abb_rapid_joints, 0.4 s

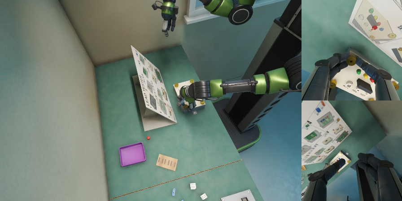R joints 31 -6 129 40 -105 123, 393 -332 347, 0 0 -100, -74 -68 0, 29, tips 0 -24 145, 12 23 146, -12 23 147. L joints -30 3 71 33 -45 124, 430 -34 67, 1 0 -100, 37 -93 0, 15, tips 0 17 145, 12 -15 147, -12 -15 146. Torso joints 833. Base. Camera 724 365 926, -13 -51 -85, -92 38 -9
T_ROB_R: MoveAbsJ [31.3,-6.4,129.1,39.8,-105.3,123.2], vmax, fine, tool0;
T_ROB_R: g_MoveTo 29.5;
T_ROB_R: Set_thumb [0.0,-23.9,145.4];
T_ROB_R: Set_index [11.5,22.7,146.5];
T_ROB_R: Set_middle [-11.5,22.6,146.6];
T_ROB_L: MoveAbsJ [-30.4,2.5,71.3,33.3,-45.2,124.3], vmax, fine, tool0;
T_ROB_L: g_MoveTo 15.1;
T_ROB_L: Set_thumb [0.0,17.3,144.8];
T_ROB_L: Set_index [11.5,-14.7,146.6];
T_ROB_L: Set_middle [-11.5,-15.2,146.3];
Set_torso [832.8];
Set_base [0.0,0.0,0.0];

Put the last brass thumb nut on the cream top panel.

T_ROB_R: g_MoveTo 29.4;
T_ROB_R: Set_thumb [0.0,-24.3,145.9];
T_ROB_R: Set_index [11.5,22.6,147.0];
T_ROB_R: Set_middle [-11.5,22.3,146.5];
T_ROB_L: MoveAbsJ [-26.7,13.5,57.2,40.2,-79.9,71.9], vmax, fine, tool0;
T_ROB_L: g_MoveTo 0.1;
T_ROB_L: Set_thumb [0.0,-0.3,137.3];
T_ROB_L: Set_index [11.5,-1.5,141.7];
T_ROB_L: Set_middle [-11.5,-4.1,142.3];
Set_base [-0.1,0.0,0.0];
